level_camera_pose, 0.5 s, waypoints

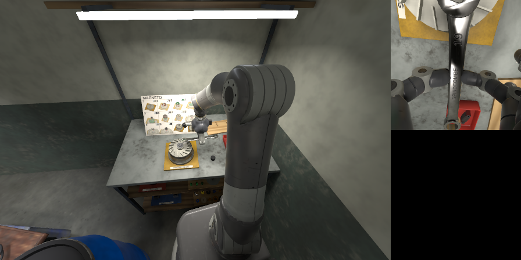R 28 622 545, 0 100 1, -15 -1 99, 13, tips 0 -20 157, 30 94 176, 0 17 159, -30 94 176. Camera 751, 0 70 71, 100 0 0
R507656386500600501485499599013t500500500i500500500m500500500r500500500

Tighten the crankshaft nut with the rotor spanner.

R507659386500600500485500599000t500512493m500478487
